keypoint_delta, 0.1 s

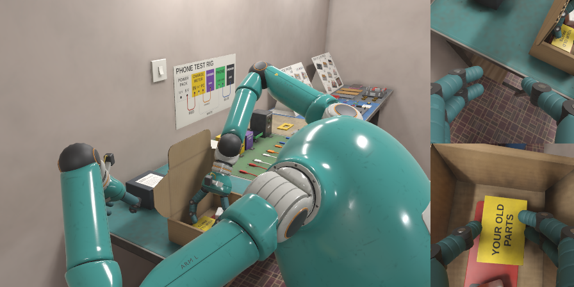R -34 585 903, -32 84 -44, -90 -12 42, 46, tips 0 -33 145, 12 26 146, -12 34 147. L -234 457 769, 10 79 61, 99 -1 -15, 44, tips 0 31 145, 12 -30 147, -12 -30 147. Base. Camera 630, 0 35 93, 100 1 0

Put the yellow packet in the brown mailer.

R500513501486498507513502495t500505499i500501500m500493499 L500500500505500500496500501t500500500i500500500m500500500 B500500500
